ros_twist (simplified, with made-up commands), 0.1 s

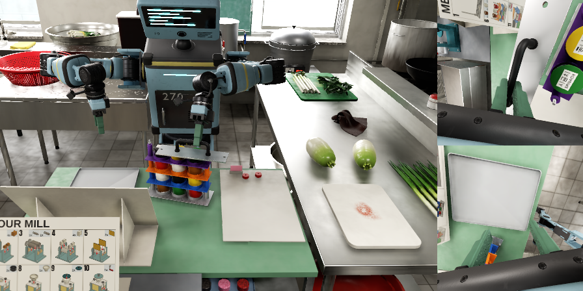R 436 -306 1108, 0 0 -100, -92 -39 1, 66. L 613 68 1136, 51 -12 -85, -83 19 -52, 11. Base. Camera 1737 84 1733, -88 4 -47, 4 100 3

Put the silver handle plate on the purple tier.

right_twist: {linear: {x: 0.000, y: 0.000, z: 0.000}, angular: {x: 0.00, y: 0.00, z: 0.00}}
right_gripper: {position: 0.066}
left_twist: {linear: {x: -0.145, y: -0.081, z: 0.031}, angular: {x: -0.06, y: 0.01, z: -0.10}}
left_gripper: {position: 0.000}
cmd_vel: {linear: {x: 0.000, y: 0.000}, angular: {z: 0.00}}
